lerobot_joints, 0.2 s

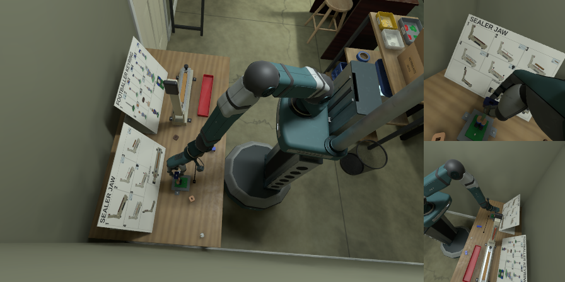R joints -31 53 108 -23 34, 548 329 965, -3 37 -93, 100 8 0, 7, tips 15 30 125, 15 61 126, 6 44 65. Torso joints 816. Base. Camera 422 592 1987, -1 -41 -91, -99 -15 7
{"j1.pos": -30.9, "j2.pos": 52.7, "j3.pos": 107.9, "j4.pos": -22.8, "j5.pos": 33.5, "grip.pos": 8, "thumb_x.pos": 14.6, "thumb_y.pos": 29.9, "thumb_z.pos": 124.6, "index_x.pos": 15.5, "index_y.pos": 60.5, "index_z.pos": 125.6, "middle_x.pos": 6.0, "middle_y.pos": 43.9, "middle_z.pos": 64.6, "t1.pos": 815.6, "forward.pos": 0.0, "left.pos": 0.0, "turn_left.pos": 0.0}

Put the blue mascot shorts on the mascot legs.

{"j1.pos": -31.0, "j2.pos": 54.3, "j3.pos": 107.6, "j4.pos": -24.4, "j5.pos": 34.5, "grip.pos": 0, "thumb_x.pos": 14.9, "thumb_y.pos": 37.3, "thumb_z.pos": 122.2, "index_x.pos": 16.4, "index_y.pos": 53.8, "index_z.pos": 123.6, "middle_x.pos": 6.0, "middle_y.pos": 43.9, "middle_z.pos": 65.2, "t1.pos": 815.6, "forward.pos": 0.0, "left.pos": 0.0, "turn_left.pos": 0.0}
